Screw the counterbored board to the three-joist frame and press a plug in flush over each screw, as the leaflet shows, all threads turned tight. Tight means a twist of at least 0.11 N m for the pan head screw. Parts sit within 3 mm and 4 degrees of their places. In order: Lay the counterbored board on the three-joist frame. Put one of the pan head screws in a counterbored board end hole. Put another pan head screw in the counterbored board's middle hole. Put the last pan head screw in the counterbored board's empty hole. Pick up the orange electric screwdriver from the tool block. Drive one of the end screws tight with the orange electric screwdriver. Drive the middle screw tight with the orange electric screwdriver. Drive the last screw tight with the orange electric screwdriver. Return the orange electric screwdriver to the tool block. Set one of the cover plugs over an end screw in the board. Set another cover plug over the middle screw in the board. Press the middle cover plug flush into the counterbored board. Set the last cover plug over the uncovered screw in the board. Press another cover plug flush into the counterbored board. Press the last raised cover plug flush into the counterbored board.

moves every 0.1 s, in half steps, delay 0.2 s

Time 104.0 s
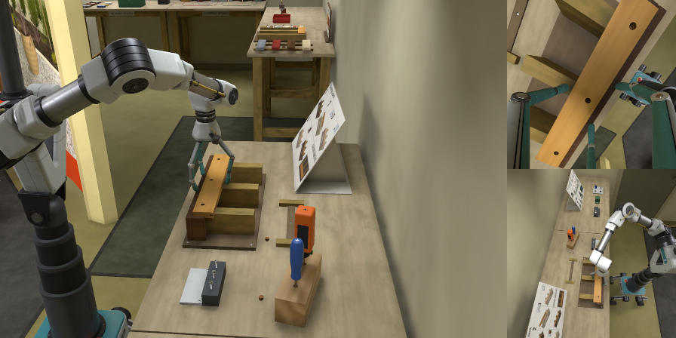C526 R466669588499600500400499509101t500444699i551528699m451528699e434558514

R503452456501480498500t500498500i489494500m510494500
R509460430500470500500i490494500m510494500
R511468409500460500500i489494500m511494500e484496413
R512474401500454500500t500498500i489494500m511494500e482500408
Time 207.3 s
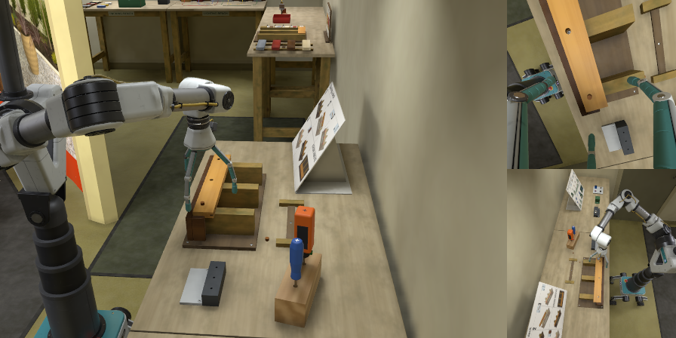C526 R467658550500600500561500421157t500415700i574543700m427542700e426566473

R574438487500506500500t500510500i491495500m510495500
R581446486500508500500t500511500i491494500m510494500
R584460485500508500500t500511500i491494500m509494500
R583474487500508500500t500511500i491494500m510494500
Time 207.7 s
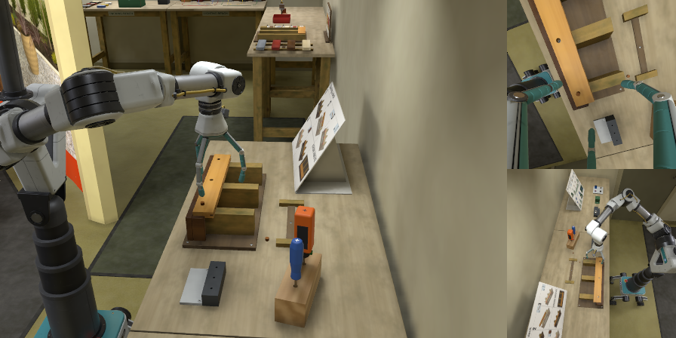C526 R476647548500600500560500420129t500429700i562536700m440535700e426563476

R579492487498506499500t500511500i491495500m510494500
R574510487498506499500t500511500i490495500m510494500e524522531
R568526487499506497500t500511500i490495500m510494500e524526527
R563542489499508497500t500512493i490494500m510494491e525532528
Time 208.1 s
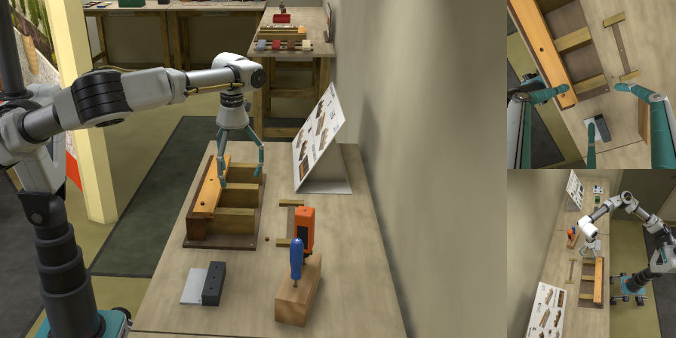C526 R490642545499600500556501417099t500445700i550529700m453527700e429565481

R556556491501508498500t500512481i490494488m510494480
R551572491500510500500t500512472i490494478m510494471
R544584492500510500500t500511477i490494471m509495479
R536592496499508497500t500511488i491495480m509495489
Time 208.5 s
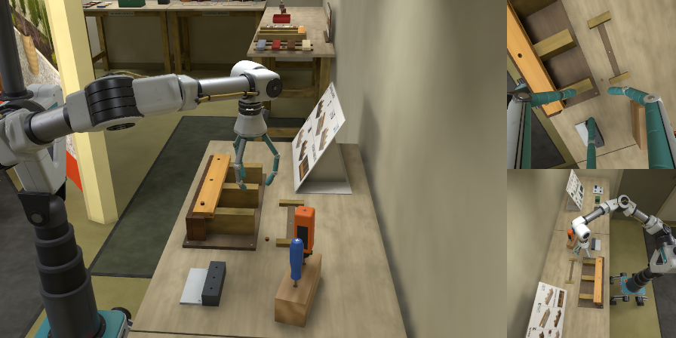C526 R501649543499600500553500415064t500462690i535521696m468518689e433569486

R528596496499508497500t500510497i492495491m508496498
R520598498499508497500t500505499i492496498m505497499
R513600499501508498500t500504500i496497500m504498500
R511602500501508498500t500501500i500499500m501499500e519552512
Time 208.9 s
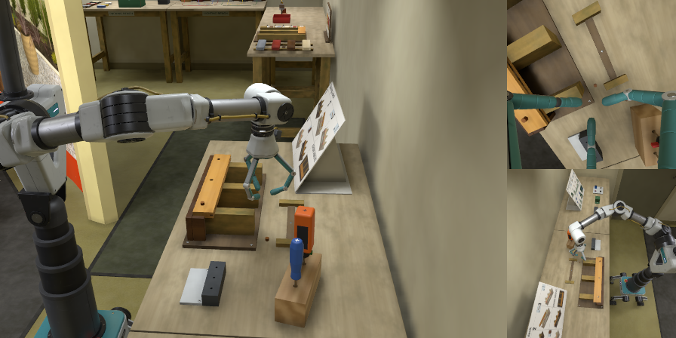C526 R508663542499600500548500413034t500477668i522513668m480511668e438578488

R506600500t500505497i496497497m506497497e515552511
R504594500500504500500t500501500i498499500m501500500
R502580501t500503499i496498499m504498499
R500564500t500499502i500501502m498501502
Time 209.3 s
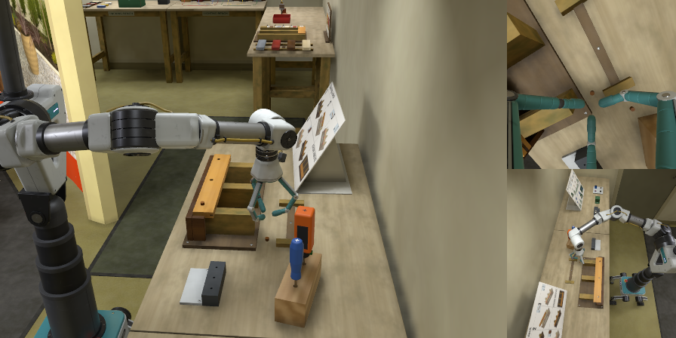C526 R511680541500600500545500411024t500482666i517509667m485509667e440586490

R499542502m498501501
hold
R497508501
hold
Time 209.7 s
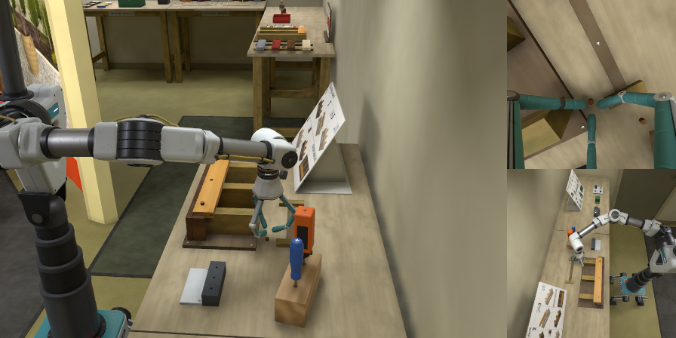C526 R511692541499600500544500410022t500482667i515509667m485509667e442593491

hold
hold
hold
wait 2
R495508502
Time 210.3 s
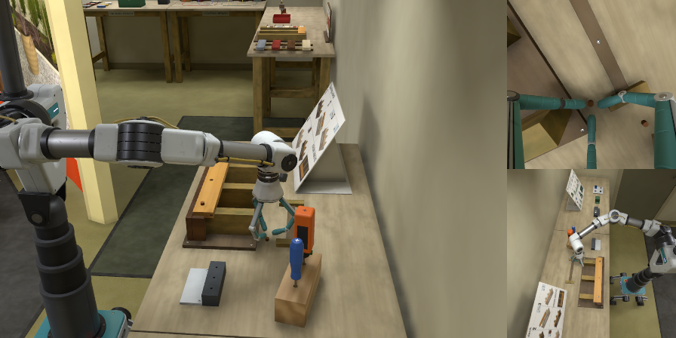C526 R511694541499600500544500410023t500482668i515509668m484509668e442594491

R492520503
R492530503
R495528502
R495520502
hold
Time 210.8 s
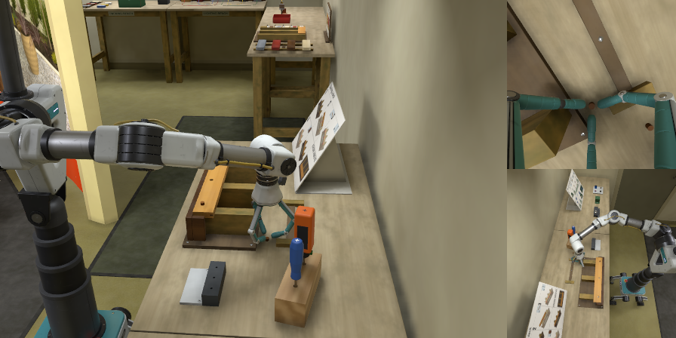C526 R511697541499600500544500410023t500482668i515509668m484509668e442595491

R497502501
Rt500503500i498498500m502498500
Rt500505500i496497500m504497500
Rt500505500i496497500m504497500
